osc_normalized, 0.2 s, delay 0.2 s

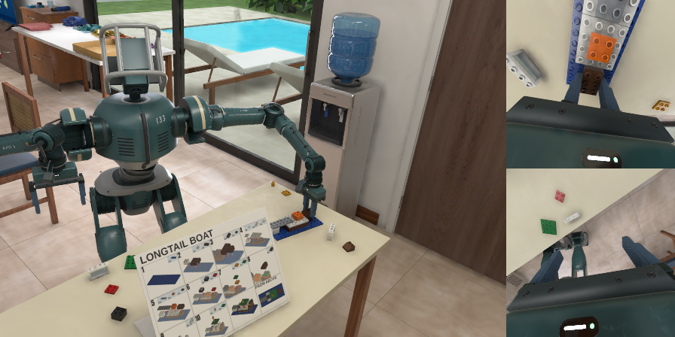R 332 -300 268, 0 1 -100, 0 -100 -1, 110. L 359 570 47, 0 1 -100, -99 -11 0, 30. Base. Camera 1513 -333 967, -78 43 -46, 46 89 6

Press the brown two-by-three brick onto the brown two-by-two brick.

[0.000, 0.000, 0.000, 0.000, 0.000, 0.000, -1.00, 0.000, 0.000, -0.007, 0.000, 0.000, 0.000, 0.79, 0.000, 0.000, 0.000]
